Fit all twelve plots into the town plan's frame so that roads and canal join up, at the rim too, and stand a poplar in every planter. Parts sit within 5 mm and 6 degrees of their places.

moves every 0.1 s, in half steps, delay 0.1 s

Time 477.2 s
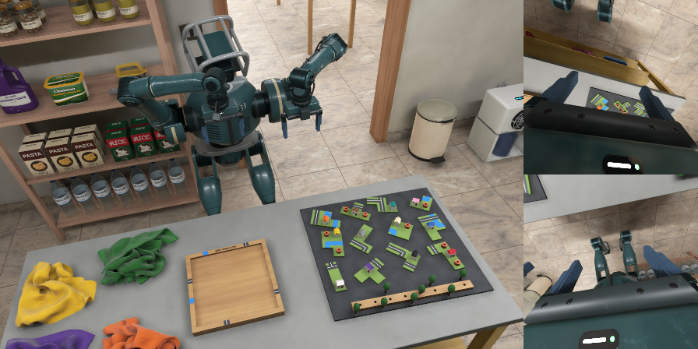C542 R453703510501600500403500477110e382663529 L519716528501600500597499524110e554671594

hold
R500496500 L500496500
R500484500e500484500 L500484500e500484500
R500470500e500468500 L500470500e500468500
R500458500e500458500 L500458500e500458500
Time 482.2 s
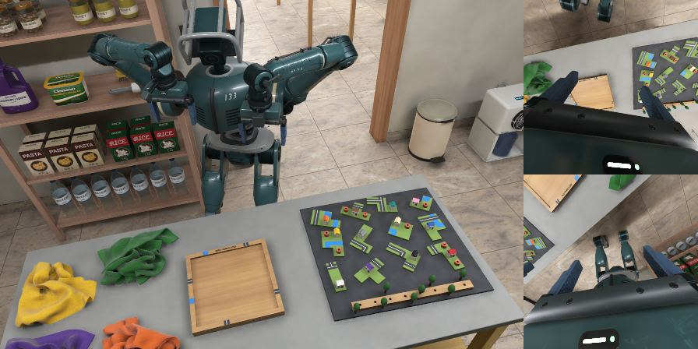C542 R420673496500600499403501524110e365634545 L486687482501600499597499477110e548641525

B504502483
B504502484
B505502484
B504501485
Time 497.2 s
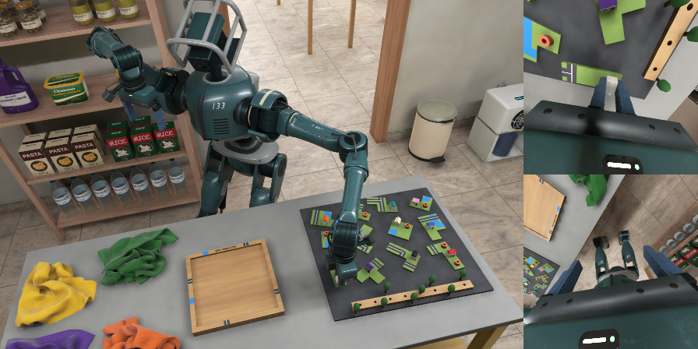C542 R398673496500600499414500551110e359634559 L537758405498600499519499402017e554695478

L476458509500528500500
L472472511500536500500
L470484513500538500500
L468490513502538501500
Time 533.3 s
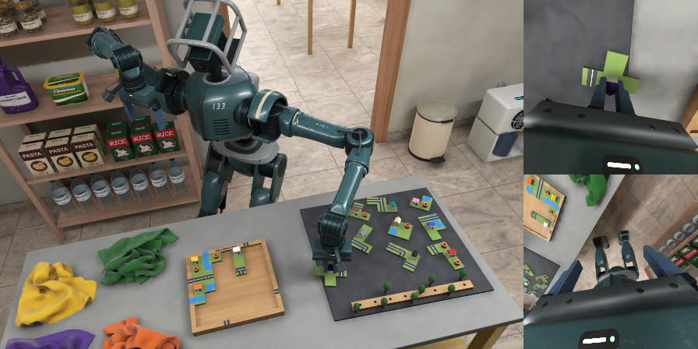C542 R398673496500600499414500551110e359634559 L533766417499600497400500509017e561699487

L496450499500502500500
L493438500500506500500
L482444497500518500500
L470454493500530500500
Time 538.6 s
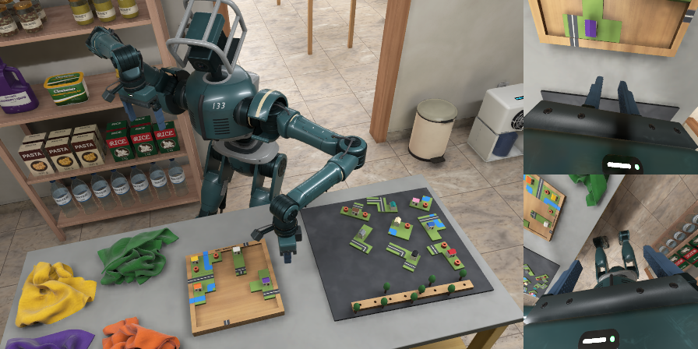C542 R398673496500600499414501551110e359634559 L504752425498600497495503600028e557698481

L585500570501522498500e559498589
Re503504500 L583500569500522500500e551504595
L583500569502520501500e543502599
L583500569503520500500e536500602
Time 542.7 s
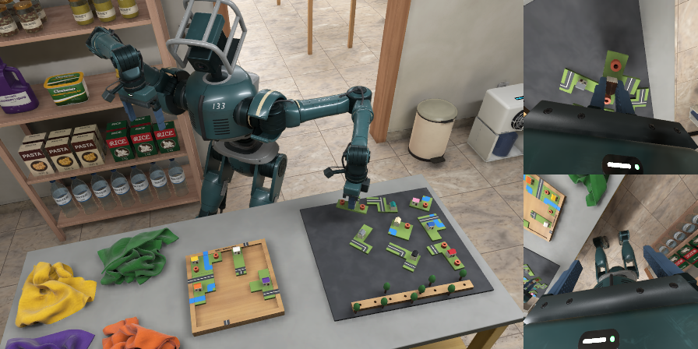C542 R398673496500600499414500551110e359635559 L554749465501600497536502593017e572698539

L427498428500484500500e507498400
L428500426500484500500e499498397
L428500426498484499500e492500400
L426500425498482499500e485502396
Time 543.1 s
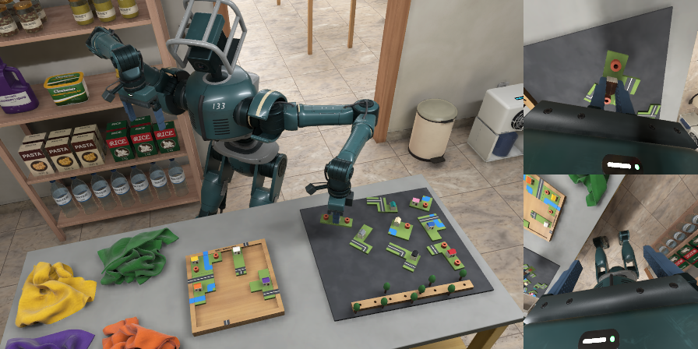C542 R398673497500600499414500551110e359634559 L540749451501600498525501597017e572697523

L427500428499482502500
L427500428499484502500
L427500428498484499500
L428498426498484499500
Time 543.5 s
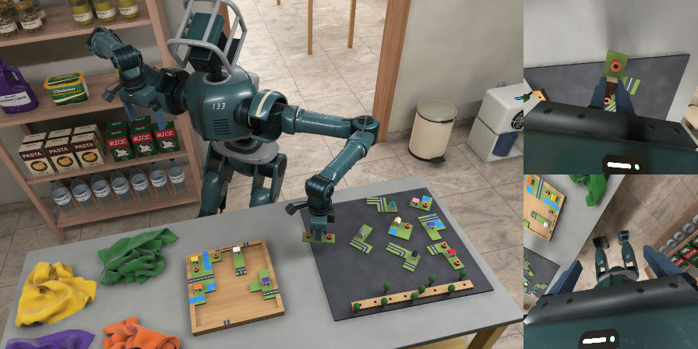C542 R398673497500600499414500551110e359634559 L523749435500600498513502599017e567697500

L426498425497484500500
L425500427499482502500
L427500428500482500500
L427498428498484499500
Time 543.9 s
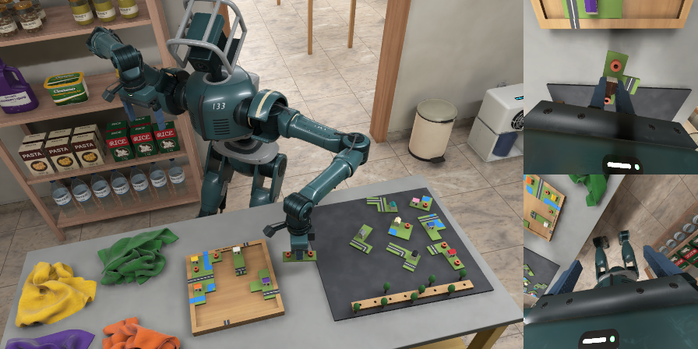C542 R398673497500600499414500551110e359634559 L507749419499600499499501600017e556698480

L428498426497484500500e429498432
L428498426497484500500e422494434
L428498429497484500500
L433500433499486502500
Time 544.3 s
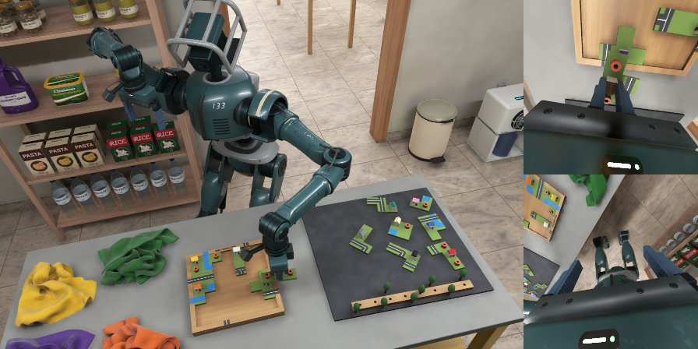C542 R398673496500600499414500551110e359634559 L489749401499600499485501599017e535698461

L441506441499490502500
L451516451497492500500
L468528466
L484538481500498500500
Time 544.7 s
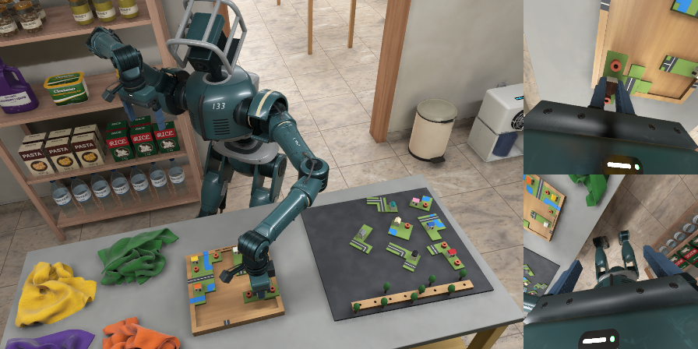C542 R398673496500600499414500551110e359634559 L478751391498600498479501598017e522699455

L495538494
L500528500
L502514501
hold
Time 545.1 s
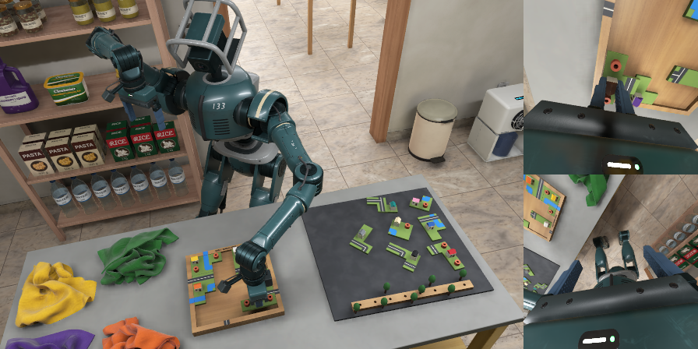C542 R398673496500600499414500551110e359634559 L477758390499600499479501598017e518702454

hold
L500500500
L500502500
L500508500
L501512498
L501514498499500502500
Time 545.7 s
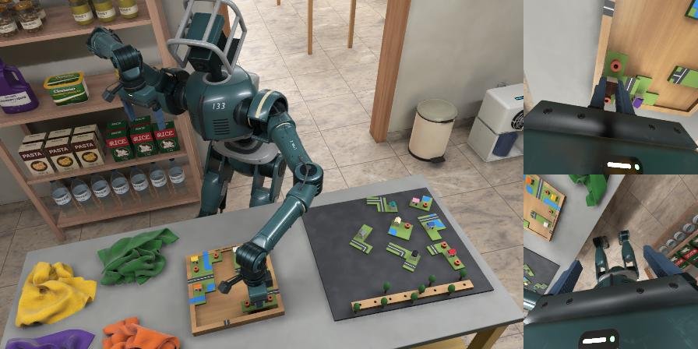C542 R398673497500600499414500551110e359634559 L477759390498600499479501598017e518702454

L500512500
L500510500
L500508500
L500510500
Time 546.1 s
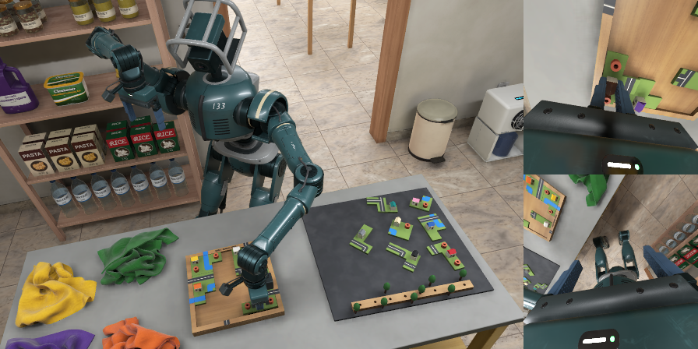C542 R398673497500600499414500551110e359634559 L477762389498600498479501598017e518703454

L502510501
L503508500
L501504498
L500502500
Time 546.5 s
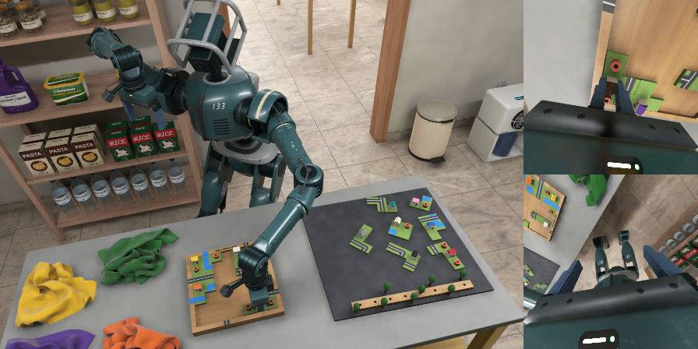C542 R398673496500600499414500551110e359634559 L478764389498600498478501598017e518704454

hold
hold
L500502500500500500510
L500502500500500500508
hold
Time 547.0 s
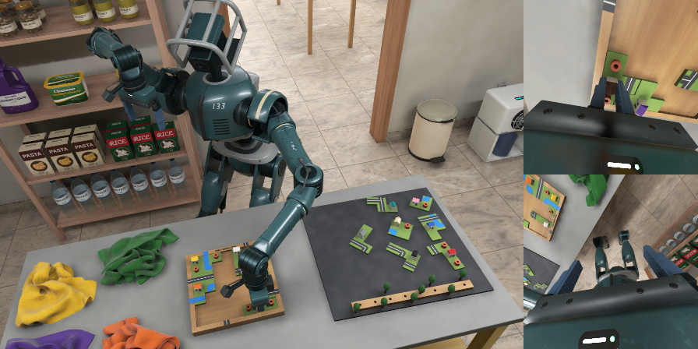C542 R398673497500600499414500551110e359634559 L478764389498600498479501598019e518704454

hold
L500490500
L500474500
L506456502500500500503
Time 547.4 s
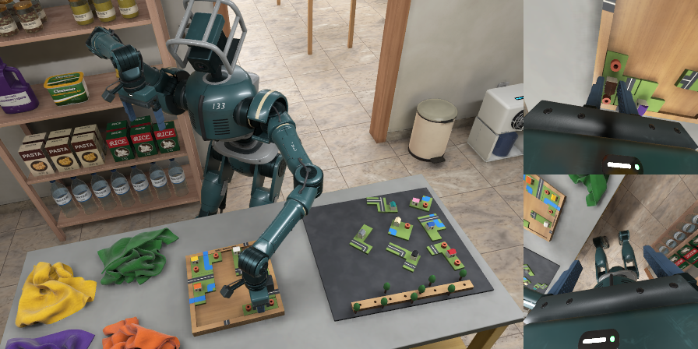C542 R398673496500600499414500551110e359634559 L478764389498600498479501598025e518704454

L516444505500498500500
L542450511500494500500
L573470522501490498500
L596488529501486498500
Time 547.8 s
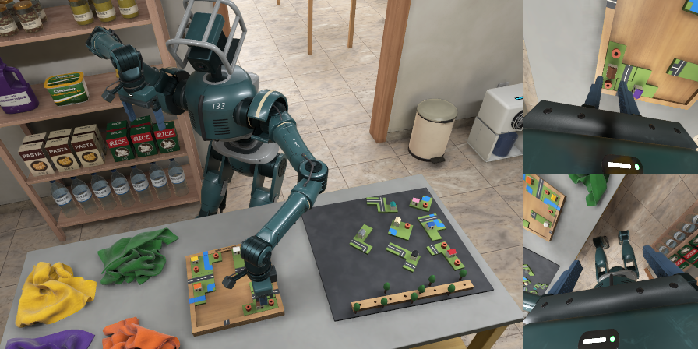C542 R398673497500600499414501551110e359634559 L482753391498600498477502597028e523700455

L603498532500482500500
L603502532500480500500
L603502532502480501500
L603500532502482501500
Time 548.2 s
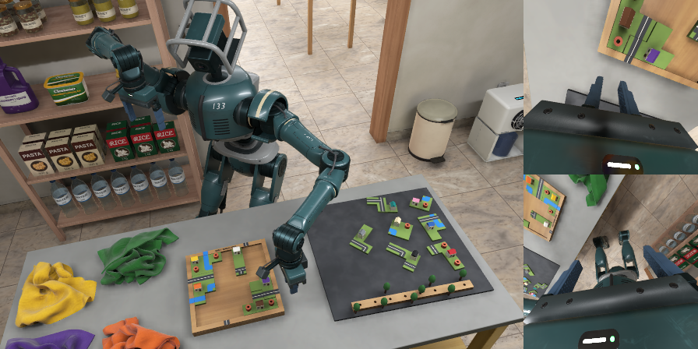C542 R398673497500600499414501551110e359634559 L507752398499600497463502593028e544700467

L605500530501480498500
L603500532501480498500
L602500531500482500500
L605500530500482500500
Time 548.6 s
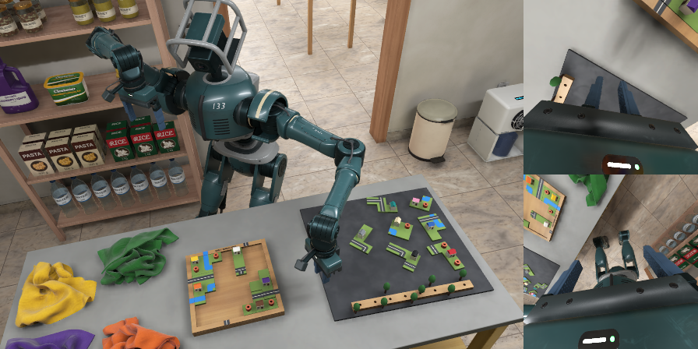C542 R398673496500600499414501551110e359634559 L530752405499600498449502586028e555699479

L605502530500480500500
L603502532500480500500
L603500532501480498500
L603500529501480498500
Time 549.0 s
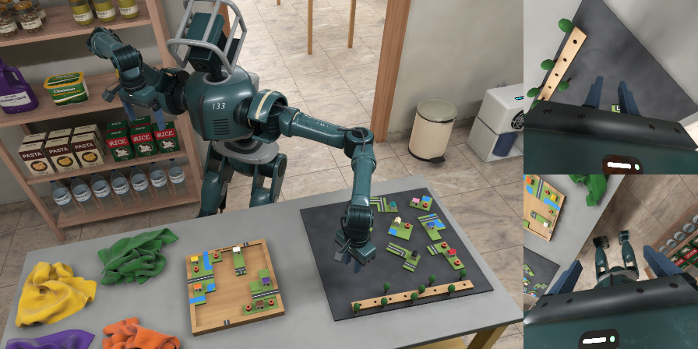C542 R398673496500600499414501551110e359634559 L553752412500600497437502578028e562697489

L605500530500480500500e519500532
L603500529500482500500e515502526
L603500529500482500500e510502520
L599500528500482500500e506498512
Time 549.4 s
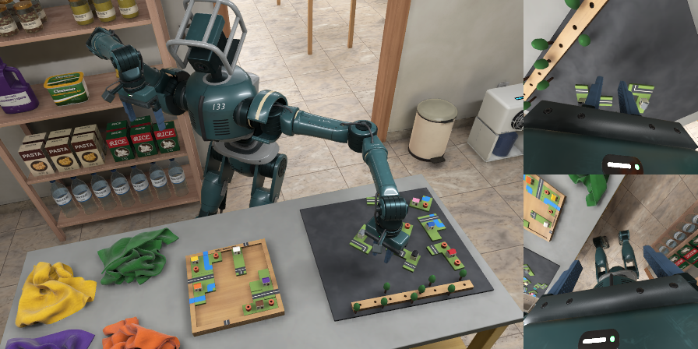C542 R398673497500600499414501551110e359635559 L576752419500600497427502568028e565697495

L590500527501484498500e503500502
L579506521501486498500e500502497
L564518518500490500500
L544528511498494499500
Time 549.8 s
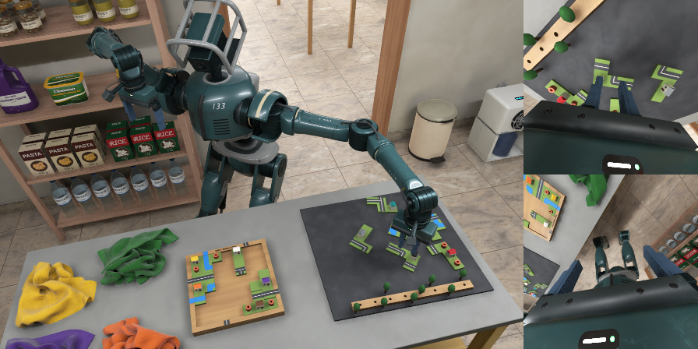C542 R398673497500600499414501551110e359634559 L593752424500600498420501560028e565697495

L524534508
L510528503
hold
L500502500
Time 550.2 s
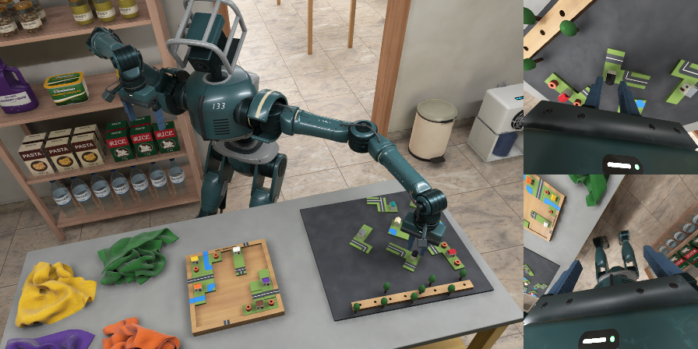C542 R398673497500600499414500551110e359634559 L600759426501600497418502557028e565698494

hold
hold
L499510502
L500520503502500501500
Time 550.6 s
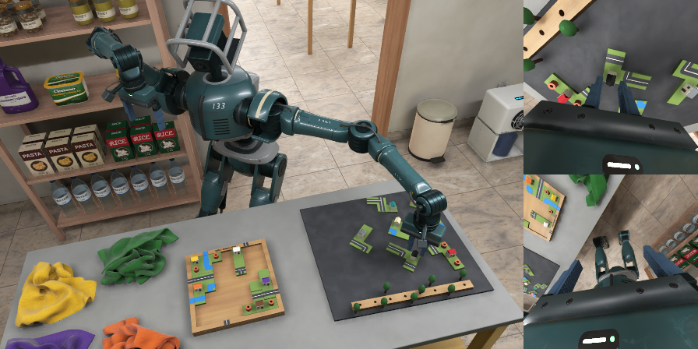C542 R398673497500600499414501551110e359634559 L600759426501600497418502558028e565698494

L502528501
L500530500
L500524500
L500514500
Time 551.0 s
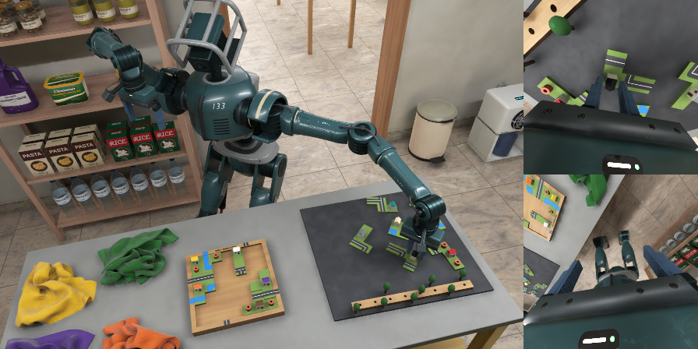C542 R398673496500600499414500551110e359634559 L600765427500600498418501558028e564698493

L500506500
L500502500
hold
L500500500500500500472
hold
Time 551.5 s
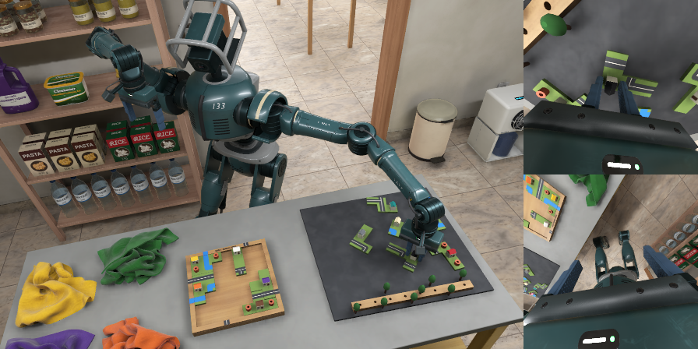C542 R398673496500600499414500551110e359634559 L600767427501600498418502558028e564698492

hold
hold
hold
hold
L500484500
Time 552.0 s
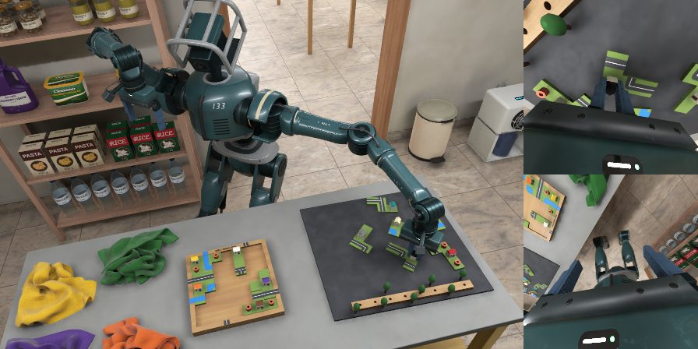C542 R398673496500600499414500551110e359634559 L600767427501600498418502558017e564698492

L500466500
L496448499
L487438498500502500500
L461438496500506500500
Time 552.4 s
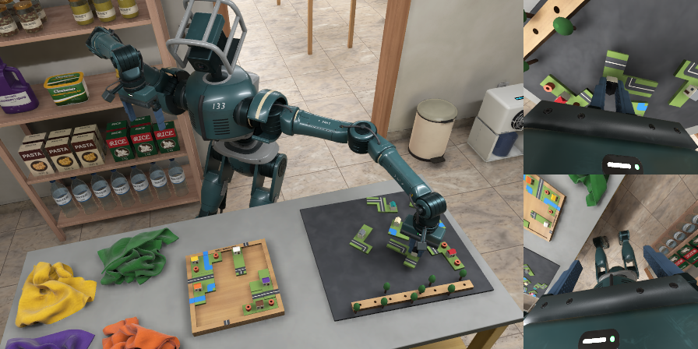C542 R398673496500600499414500551110e359634559 L600760426500600498418502558017e565698494

L432448494500510500500
L408470494500514500500e512500524
L396490492502518501500e506506515
L390500490502520501500
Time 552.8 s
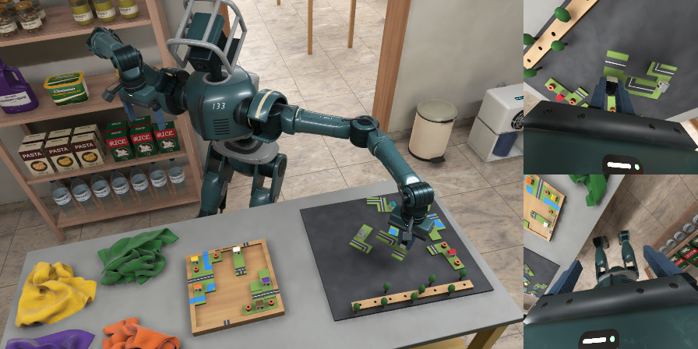C542 R398673497500600499414500551110e359635559 L583749425501600497424502565017e567697500

L390502490502520501500
L390502490500518503500
L390500490500518503500
L392500492500520500500
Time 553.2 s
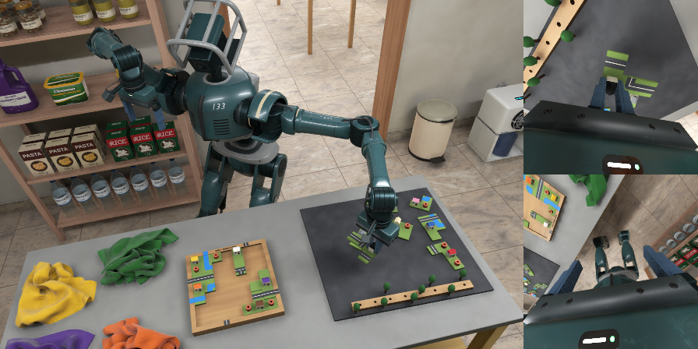C542 R398673497500600499414500551110e359635559 L559749422500600498434502575017e566697498

L392500492500520500500
L393500490502518501500
L391500489502518501500
L393500490500520500500
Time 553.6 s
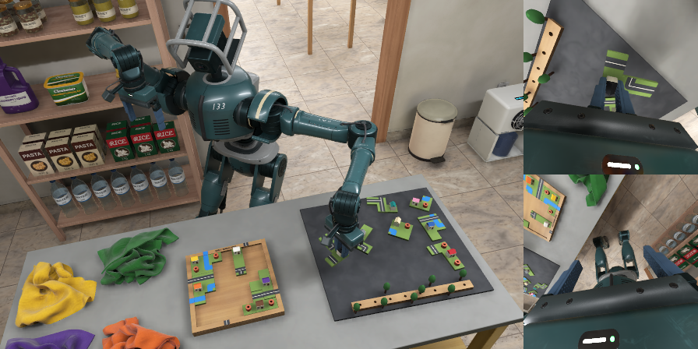C542 R398673497500600499414500551110e359635559 L538749421500600498444501583017e564697492

L393500490499520502500
L393500490499518502500
L391500489500518500500
L393500490500520500500e451500441
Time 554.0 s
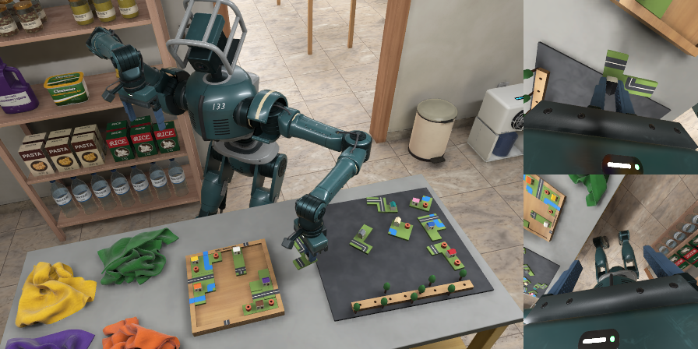C542 R398673497500600499414500551110e359635559 L514749418499600498457501590017e557699481

L393498490500520500500e447496443
L396498490499518502500e443498445
L400500490500518500500
L412504492500514500500
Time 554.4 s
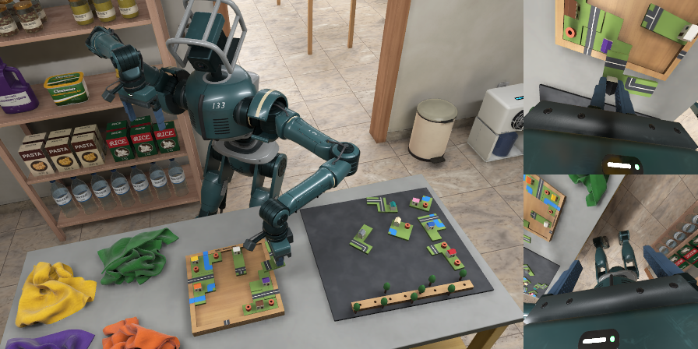C542 R398673497500600499414500551110e359634559 L490749416499600498470501595017e545699468

L425512494499510502500
L449528495
L472540497500502500500
L488538499
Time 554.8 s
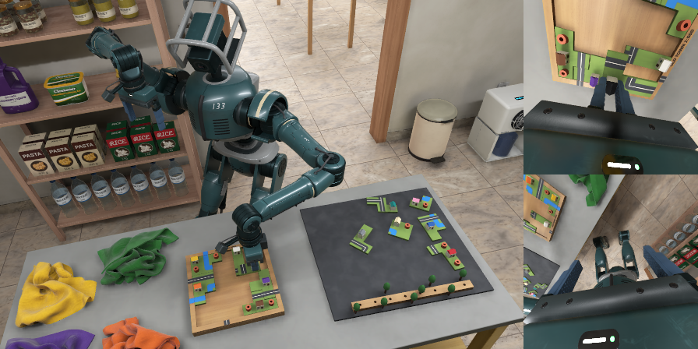C542 R398673497500600499414501551110e359634559 L474752415499600499478501598017e534700461

L497530500
L500516500
hold
hold
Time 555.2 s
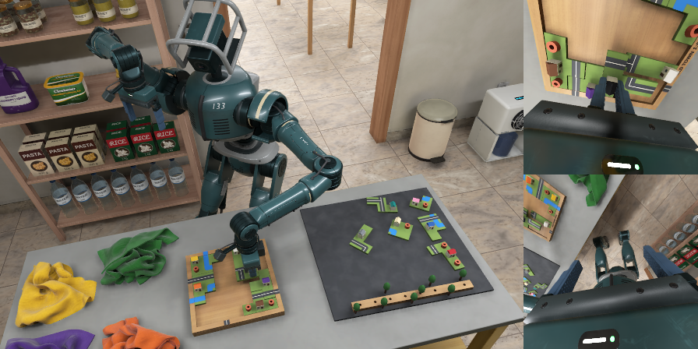C542 R398673496500600499414500551110e359634559 L472758414499600499478501598017e533702460

L502506501
L502512501502500501500
L500514500
L500512500
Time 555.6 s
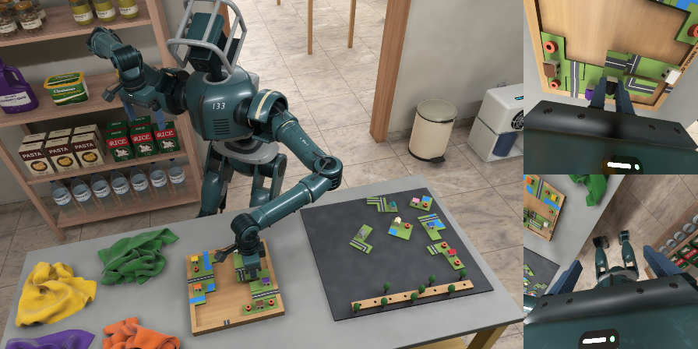C542 R398673496500600499414500551110e359634559 L472760414498600499478500598017e533703460

L500510500
L500510500
L500510500
L500508500
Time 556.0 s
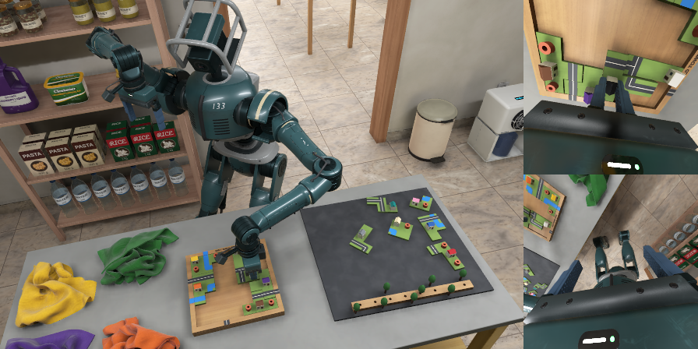C542 R398673496500600499414500551110e359634559 L472763414498600499478500598017e533704460

L500508500
L500506500
hold
hold
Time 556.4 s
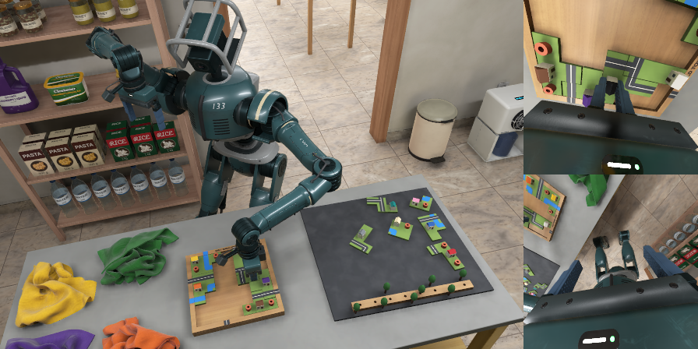C542 R398673496500600499414500551110e359634559 L472764414498600499478500598017e533704460

L501500498500500500510
L501500498500500500508
L500500500
hold
L500498500
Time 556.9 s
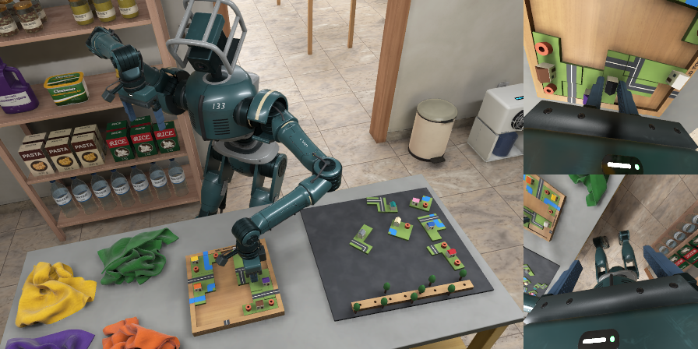C542 R398673496500600499414500551110e359634559 L472764414498600499478500598025e533704460

L500484500
L502466501499500502507
L511450506
L525446513
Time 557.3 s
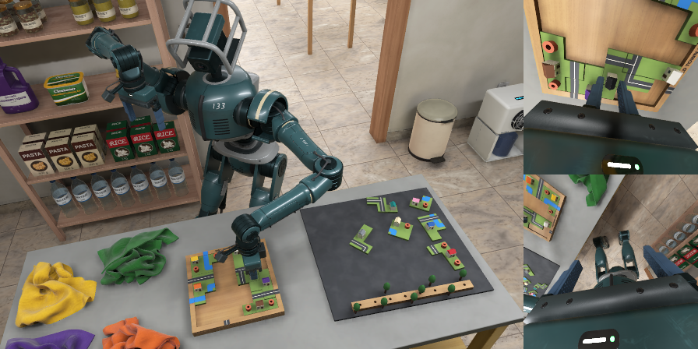C542 R398673496500600499414500551110e359634559 L473757415497600499478501598032e534702461

L553460527501504498500
L577480540501506498500
L593494546500506500500
L597500550500506500500
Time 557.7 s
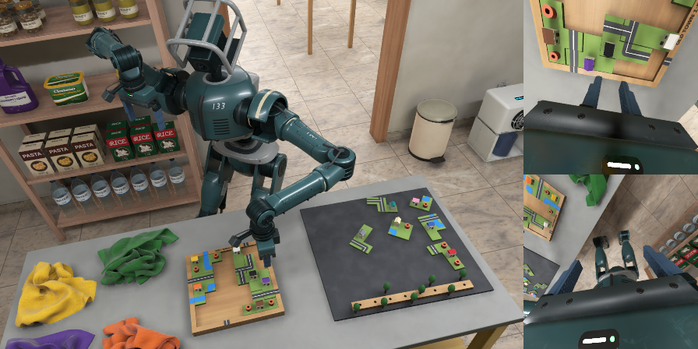C542 R398673496500600499414501551110e359634559 L489752422498600498482502598032e548700471

L596500552501508498500
L595500550503508500500
L596500549503508500500
L596502549500508500500e552490588
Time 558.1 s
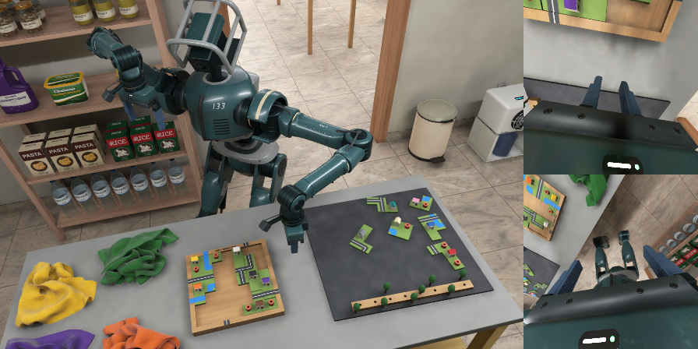C542 R398673496500600499414501551110e359634559 L507752432499600498487502599032e559698484

L596502549500508500500e545496591
L596500549500506500500e535500591
L593500549501506498500e528496590
L596502549503508500500
